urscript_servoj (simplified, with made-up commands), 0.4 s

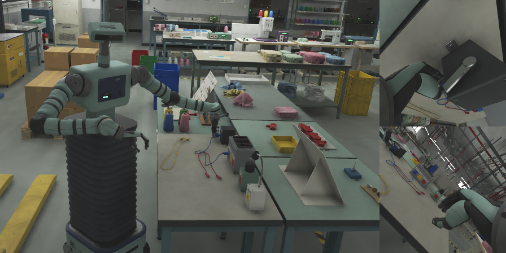R joints 37 64 -37 113 83 -36 4, 500 -170 200, 30 30 -90, 58 70 43, 25, tips 12 21 104, 18 59 105, 4 58 105. L joints 14 50 21 44 123 -104 133, 422 561 54, 77 -63 -11, 23 12 96, 4, tips 7 -35 102, 18 -51 106, 3 -52 106. Torso joints 294. Base. Camera 1678 -1291 914, -59 73 -34, 77 64 5
right: servoj([0.6390, 1.1236, -0.6469, 1.9662, 1.4415, -0.6351, 0.0655])
right: rq_move(176)
right: set_thumb([0.012, 0.021, 0.104])
right: set_index([0.018, 0.059, 0.105])
right: set_middle([0.004, 0.058, 0.105])
left: servoj([0.2398, 0.8804, 0.3680, 0.7712, 2.1435, -1.8203, 2.3199])
left: rq_move(243)
left: set_thumb([0.007, -0.035, 0.102])
left: set_index([0.018, -0.051, 0.106])
left: set_middle([0.003, -0.052, 0.106])
set_torso([0.294])
set_base([0.000, 0.000, 0.0000])

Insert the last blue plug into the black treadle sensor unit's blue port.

right: servoj([0.6413, 1.1207, -0.6486, 1.9642, 1.4397, -0.6374, 0.0676])
right: set_thumb([0.013, 0.020, 0.104])
right: set_middle([0.004, 0.059, 0.105])
left: servoj([0.1958, 0.8619, 0.3927, 0.8426, 2.1211, -1.7630, 2.2837])
left: rq_move(255)
left: set_thumb([0.021, -0.076, 0.068])
left: set_index([0.016, -0.015, 0.082])
left: set_middle([0.004, -0.032, 0.094])
set_base([0.000, 0.000, 0.0001])
